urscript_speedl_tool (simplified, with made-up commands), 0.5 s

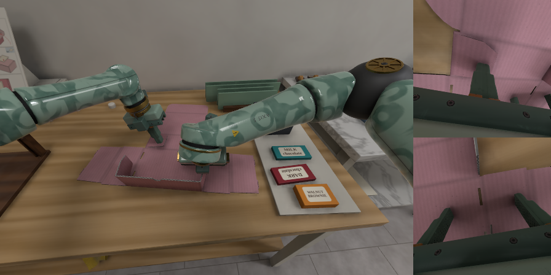R -10 401 310, 1 89 46, 100 0 -2, 105. L -166 395 404, 25 97 -2, 97 -25 -8, 0. Base. Head -8 44. Camera 1219, 0 69 72, 100 1 0

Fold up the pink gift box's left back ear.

right: speedl(in_tool([0.000, 0.000, 0.000, 0.00, 0.00, 0.00]), a=5)
right: rq_move(12)
left: speedl(in_tool([0.004, -0.032, -0.104, 0.29, 0.01, 0.00]), a=5)
left: rq_move(254)
set_base([0.000, 0.000, 0.000])
set_head([0.00, 0.00])
